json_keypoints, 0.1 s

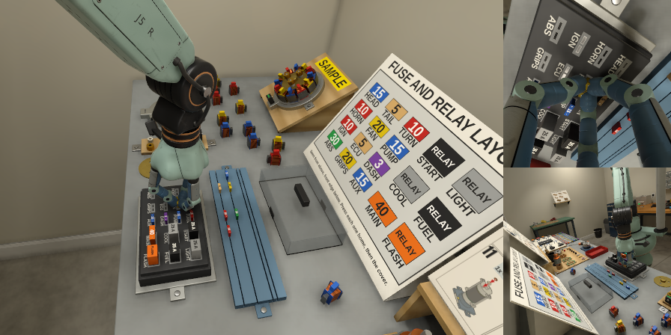R 351 256 51, -7 1 -100, 99 -9 -7, 0, tips 0 -9 144, 4 4 143, -5 4 143. Base. Camera 311 -172 520, 29 69 -66, 95 -31 9
{"arm": {"points": [359.5, 255.0, 170.8, 340.9, 257.1, 51.9, 360.8, 255.3, 50.4], "thumb": [0.0, -8.6, 143.7], "index": [4.1, 4.5, 143.1], "middle": [-4.8, 4.4, 142.6]}, "base": [0.0, 0.0, 0.000]}

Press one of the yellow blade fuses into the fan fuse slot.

{"arm": {"points": [360.1, 254.6, 163.9, 326.3, 257.7, 46.0, 376.5, 253.1, 42.3], "thumb": [0.0, 9.4, 132.7], "index": [-16.9, -9.5, 125.1], "middle": [16.2, -8.6, 125.6]}, "base": [0.1, 0.0, 0.000]}
